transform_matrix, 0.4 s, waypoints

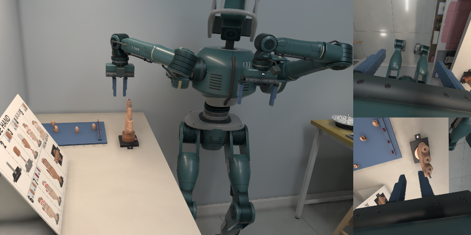R 164 -465 230, 0 -1 -100, -18 98 0, 28. L 350 45 280, 0 0 -100, 0 -100 0, 110. Base. Camera 1390 -327 586, -94 8 -34, 6 100 7
right matrix: -0.983 -0.181 -0.003 0.164 -0.181 0.983 -0.005 -0.465 0.004 -0.005 -1.000 0.230; gripper: 0.028
left matrix: 1.000 0.001 0.001 0.350 0.001 -1.000 -0.001 0.045 0.001 0.001 -1.000 0.280; gripper: 0.110
base: 0.000 0.000 0.000

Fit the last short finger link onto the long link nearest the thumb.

right matrix: -0.989 0.150 -0.007 0.182 0.150 0.989 -0.007 -0.600 0.006 -0.008 -1.000 0.165
left matrix: 1.000 0.001 0.000 0.350 0.001 -1.000 -0.001 0.045 0.000 0.001 -1.000 0.280
